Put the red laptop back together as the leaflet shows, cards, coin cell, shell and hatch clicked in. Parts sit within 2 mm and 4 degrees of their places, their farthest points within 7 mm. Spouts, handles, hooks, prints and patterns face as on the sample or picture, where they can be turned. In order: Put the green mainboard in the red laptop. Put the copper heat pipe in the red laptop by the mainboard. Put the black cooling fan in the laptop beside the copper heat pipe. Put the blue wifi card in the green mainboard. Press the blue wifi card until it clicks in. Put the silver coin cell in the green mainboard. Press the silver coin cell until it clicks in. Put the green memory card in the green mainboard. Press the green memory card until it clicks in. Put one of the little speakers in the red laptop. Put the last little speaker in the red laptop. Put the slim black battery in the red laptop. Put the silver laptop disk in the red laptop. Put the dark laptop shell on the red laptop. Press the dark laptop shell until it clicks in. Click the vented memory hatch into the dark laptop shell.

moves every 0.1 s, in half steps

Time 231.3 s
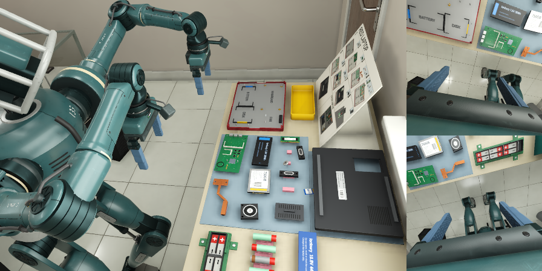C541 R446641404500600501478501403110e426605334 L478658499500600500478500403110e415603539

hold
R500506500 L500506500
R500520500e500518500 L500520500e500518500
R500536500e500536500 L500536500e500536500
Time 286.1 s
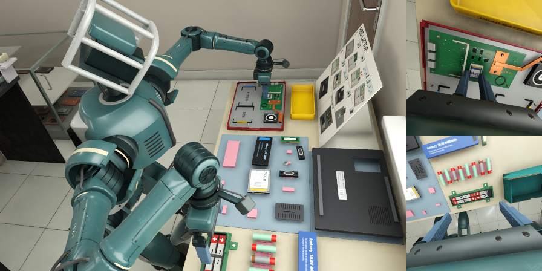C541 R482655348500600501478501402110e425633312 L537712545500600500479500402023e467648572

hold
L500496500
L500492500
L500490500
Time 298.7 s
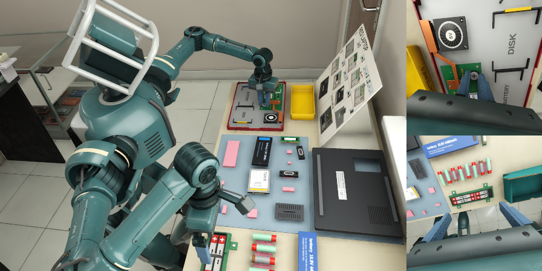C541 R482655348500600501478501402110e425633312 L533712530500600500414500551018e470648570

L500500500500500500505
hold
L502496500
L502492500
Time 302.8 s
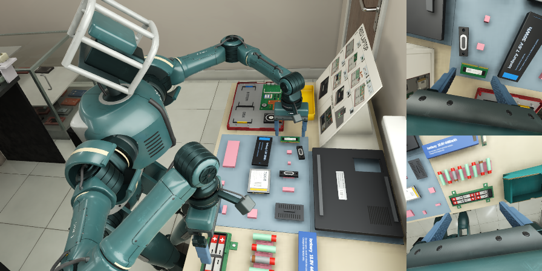C541 R482655348500600501478501402110e425633312 L549707476499600500402499522080e506647537

L500504500
hold
hold
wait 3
L500508500
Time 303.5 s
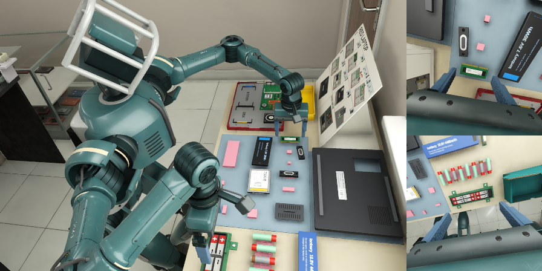C541 R482655348500600501478501402110e425633312 L549708476500600500402500522080e506648537

L502514502
L502518502
L500518500
L498518500
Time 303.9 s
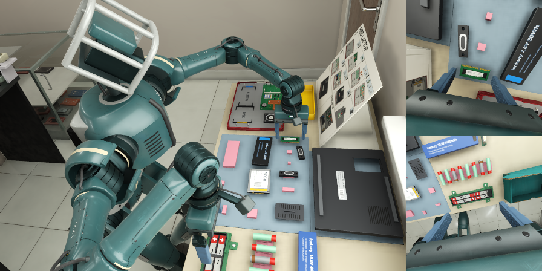C541 R482655348500600501478501402110e425633312 L549711476500600500402500522080e506649537

L500514500
L500508500
hold
hold
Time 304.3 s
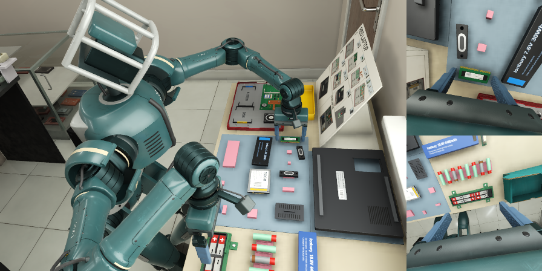C541 R482655348500600501478501402110e425633312 L549713476500600500402500522080e506650537

L500500500500500498482
hold
hold
hold
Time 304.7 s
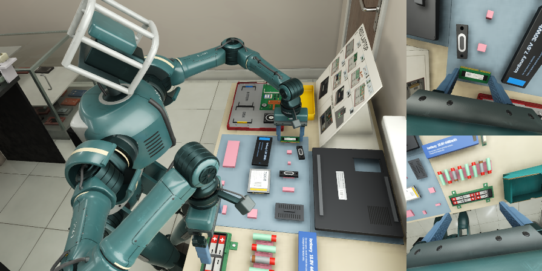C541 R482655348500600501478501402110e425633312 L549713476501600500402501522067e506650537

hold
L500492500
L500480502
L501464506
L500456516
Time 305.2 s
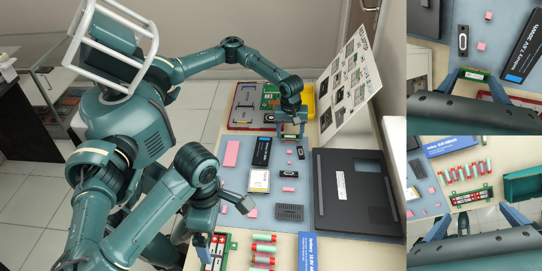C541 R482655348500600501478501402110e425633312 L549709476501600500402501522067e506648538

L498462540
L497476565
L495490585e462490557
L495496597e452492560
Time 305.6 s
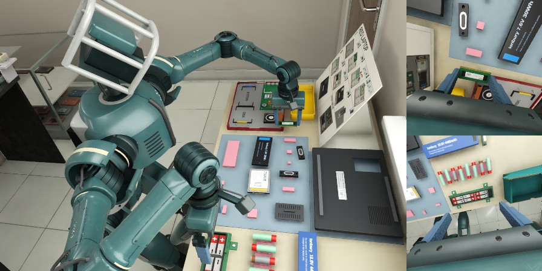C541 R482655348500600501478501402110e425633312 L548703489501600500402501522067e500646547

L495500601e450498556
L495502603500500502500e450502554
L495500599e451500546
L495500599e450500542
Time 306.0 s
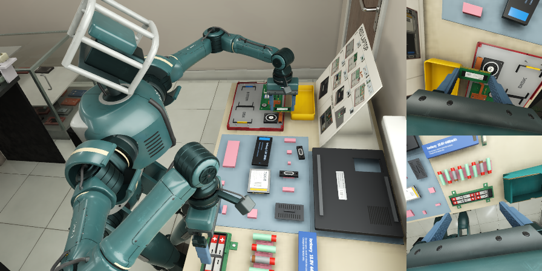C541 R482655348499600501478501402110e425633312 L548703508500600499402500522067e489646558

L495500601e450500538
L495500601e453500533
L495500603
L495500601
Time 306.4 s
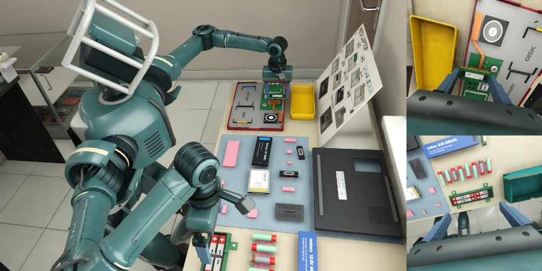C541 R482655348500600501478501402110e425633312 L547703530500600499402500522067e479646566

L497502595
L496506589
L496518571
L497530549
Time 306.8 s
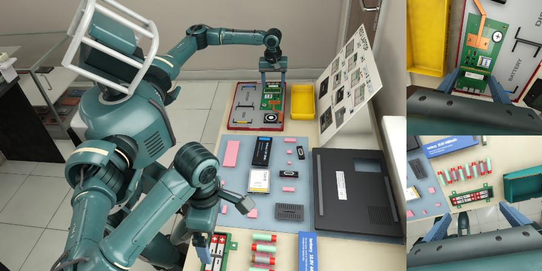C541 R482655348500600501478501402110e425633312 L546705552500600499402500522067e473646569

L499530524
L501522508
L500512502
hold
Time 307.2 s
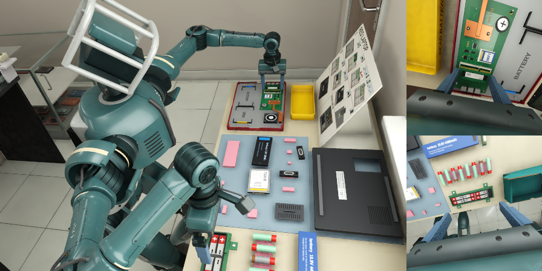C541 R482655348500600501478501402110e425633312 L546710555500600500402500522067e473647569

hold
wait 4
L500504498
L500508498
L500510500
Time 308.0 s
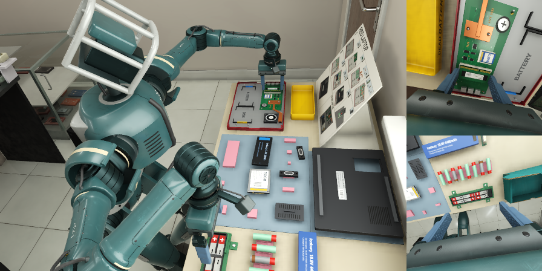C541 R482655348500600501478501402110e425633312 L546711555500600500402500522067e473647569

L500510500
hold
L500504500
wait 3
L500502500
L500500500500502500510
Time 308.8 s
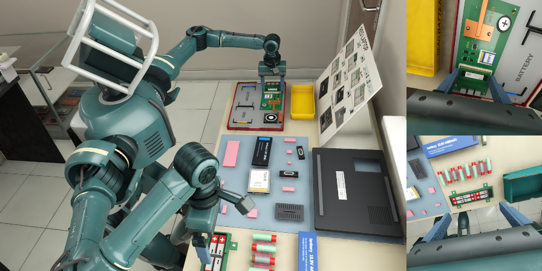C541 R482655348500600501478501402110e425633312 L546711555500600500402500522066e473647569

L500500500500502500507
L500500500500500500500
hold
L500498500
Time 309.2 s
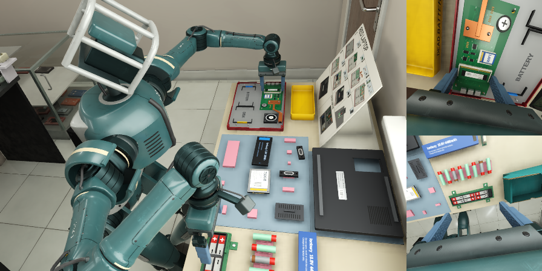C541 R482655348500600501478501402110e425633312 L546711555500600500403500522073e473647569

L500496500
L500494500
L500492500
L500492500500498500500
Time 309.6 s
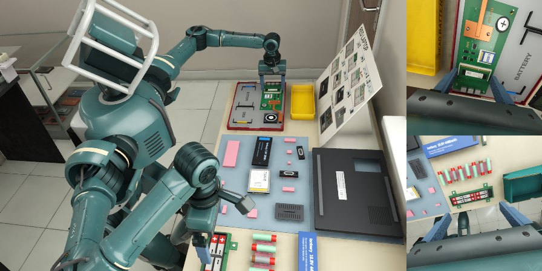C541 R482655348500600501478501402110e425633312 L546710555500600500403500522073e472647569

hold
hold
L500500500500500500460
L500500500500500500460
L500500500500500500460
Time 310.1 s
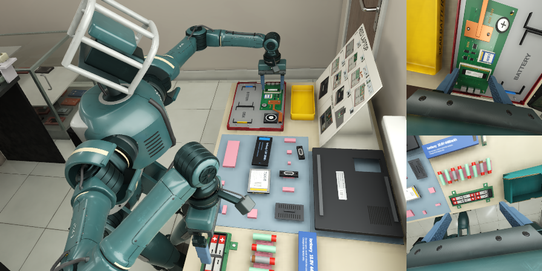C541 R482655348500600501478501402110e425633312 L546710555500600500402500522063e472647569

L500500500500500500467
hold
hold
hold
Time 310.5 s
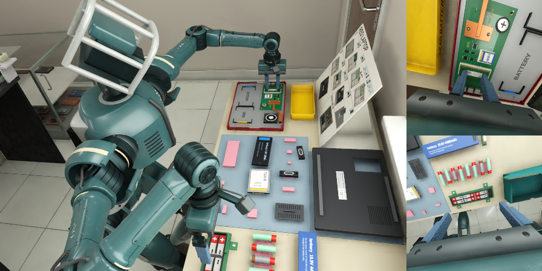C541 R482655348500600501478501402110e425633312 L546710555500600500402500522031e472647569

hold
hold
L500506500
L500514498
L500520498
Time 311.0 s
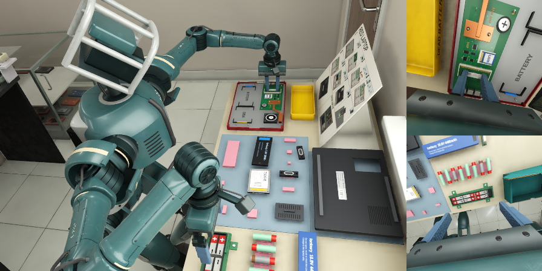C541 R482655348500600501478501402110e425633312 L546711555500600500402500522030e473647569

L500520500
L500526500
L500532500
L500534500
hold
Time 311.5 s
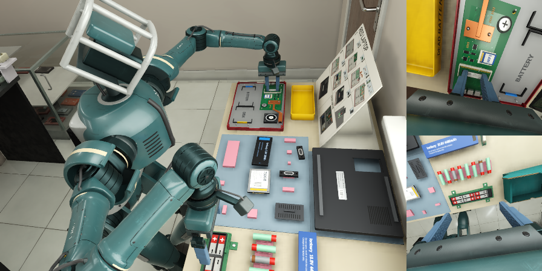C541 R481655347500600501478501402110e425633312 L546711555501600500402501521030e473648569

hold
L500522500
L500510500
L500484498
L501458492500500500540
